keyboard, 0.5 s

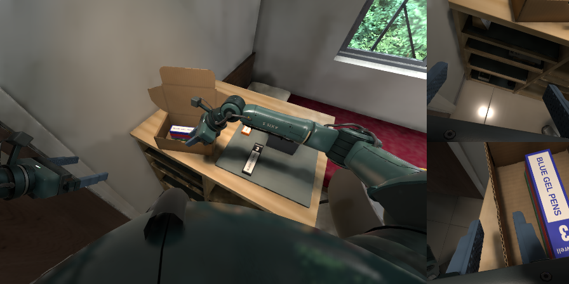R -82 448 390, -66 74 11, 16 0 99, 35. L -351 396 237, 31 71 64, 90 0 -44, 110. Base. Head -12 50. Camera 540, 0 77 64, 100 0 0

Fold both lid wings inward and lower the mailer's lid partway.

R> d50 r56 s15
